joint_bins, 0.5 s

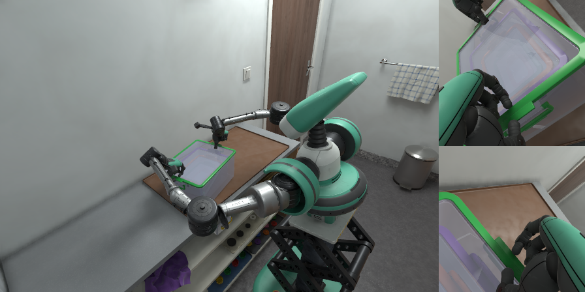R joints 111 0 -94 68 65 -107 119, 588 25 164, 8 2 -100, 56 -83 3, 12, tips 19 27 107, 18 63 108, 6 45 63, -10 43 56, -22 42 51. L joints 99 70 -78 81 121 -82 -70, 531 348 165, 10 0 -100, -17 98 -2, 9, tips 18 -30 106, 18 -64 108, 7 -45 63, -10 -43 56, -22 -42 51. Torso joints 200. Base. Camera -220 787 866, 61 -59 -54, -72 -69 -6

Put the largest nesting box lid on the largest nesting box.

129 128 129 128 128 127 127 0 128 128 128 128 128 128 128 128 128 128 128 128 128 128 128 129 128 129 128 128 126 129 0 128 128 128 128 128 128 128 128 128 128 128 128 128 128 128 128 128 128 128
